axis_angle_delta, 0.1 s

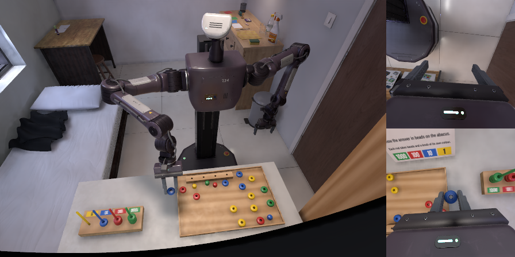R 558 -274 915, 50 -1 -87, -2 -100 0, 33. L 53 380 644, 0 0 -100, 0 100 0, 110. Base. Camera 976 -221 1697, -70 8 -71, 12 99 -1

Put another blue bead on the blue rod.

right position: 0.8 -5.0 1.9; rotation: -0.12 -0.04 -0.99 0.4; gripper: 0.0
left position: 0.0 0.0 0.0
